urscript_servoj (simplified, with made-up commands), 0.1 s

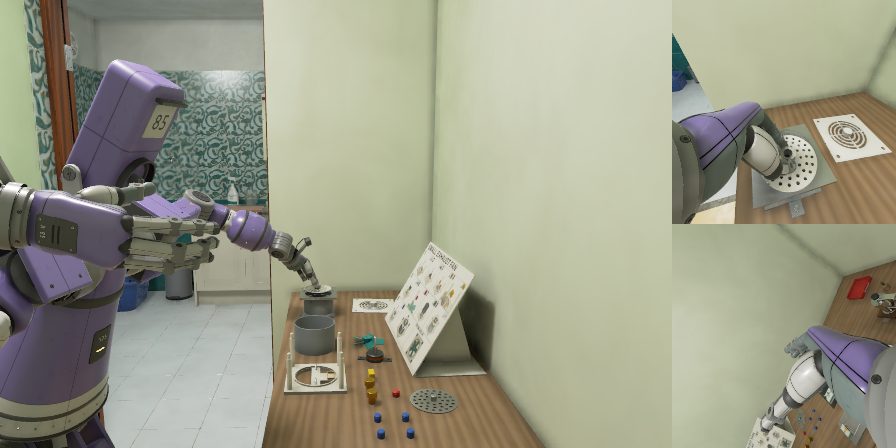R joints 46 66 36 113 98 -76 103, 427 -343 1379, 43 90 2, 84 -40 -36, 96, tips 15 -12 123, 21 106 124, 4 106 125, -13 107 122. L joints 82 105 -91 81 49 -37 126, 305 773 967, 50 12 -86, 25 -97 1, 9, tips 16 -29 124, 15 -62 125, 7 -45 64, -10 -42 57. Torso joints 464. Base. Camera 716 -848 1455, -20 97 -16, 98 20 -1
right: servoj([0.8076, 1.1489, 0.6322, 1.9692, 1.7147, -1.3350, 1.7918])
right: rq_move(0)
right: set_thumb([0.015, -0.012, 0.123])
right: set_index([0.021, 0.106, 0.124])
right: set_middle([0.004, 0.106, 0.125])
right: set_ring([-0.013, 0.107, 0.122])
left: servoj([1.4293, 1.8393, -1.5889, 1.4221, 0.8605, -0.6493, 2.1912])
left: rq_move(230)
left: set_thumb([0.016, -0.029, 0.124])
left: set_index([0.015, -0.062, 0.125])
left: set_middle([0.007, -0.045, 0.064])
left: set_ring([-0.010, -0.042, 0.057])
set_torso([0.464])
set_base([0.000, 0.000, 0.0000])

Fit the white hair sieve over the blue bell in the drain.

right: servoj([0.8073, 1.1485, 0.6333, 1.9692, 1.7147, -1.3357, 1.7916])
left: servoj([1.4169, 1.8076, -1.6004, 1.3394, 0.8962, -0.6022, 2.1555])
left: rq_move(255)
left: set_thumb([0.017, -0.040, 0.121])
left: set_index([0.017, -0.051, 0.122])
left: set_ring([-0.010, -0.043, 0.056])
